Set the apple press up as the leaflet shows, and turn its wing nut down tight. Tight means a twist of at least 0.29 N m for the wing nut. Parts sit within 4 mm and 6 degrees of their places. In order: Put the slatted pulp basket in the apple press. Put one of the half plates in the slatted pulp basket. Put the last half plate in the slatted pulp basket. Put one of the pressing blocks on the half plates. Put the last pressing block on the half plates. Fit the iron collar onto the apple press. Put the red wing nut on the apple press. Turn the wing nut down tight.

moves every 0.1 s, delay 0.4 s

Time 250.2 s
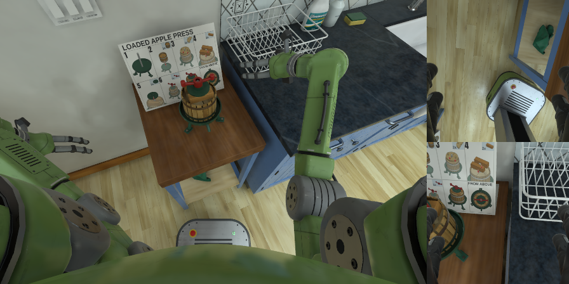C562 R542612388461556573588500547126t519426647i518574647m482574646r482426647e554604270 L379641312504599515587490548126t518574647i518426647m482426647r482574647e434607259 E500562

done
